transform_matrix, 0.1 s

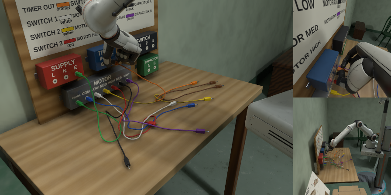R 685 356 156, 43 13 -89, 31 -95 1, 0, tips 24 54 154, 26 81 157, 9 63 89, -14 60 80, -31 59 72. Base. Camera -188 637 497, 79 -37 -48, -44 -90 -4
matrix: 0.848 0.310 0.431 0.685 0.280 -0.951 0.133 0.356 0.450 0.008 -0.893 0.156; gripper: 0.000; thumb: 0.024 0.054 0.154; index: 0.026 0.081 0.157; middle: 0.009 0.063 0.089; ring: -0.014 0.060 0.080; little: -0.031 0.059 0.072
base: 0.000 0.000 0.000

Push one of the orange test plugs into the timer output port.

matrix: 0.846 0.312 0.432 0.690 0.281 -0.950 0.135 0.360 0.452 0.007 -0.892 0.156; thumb: 0.027 0.071 0.144; index: 0.030 0.061 0.145; middle: 0.009 0.063 0.090; little: -0.030 0.059 0.073
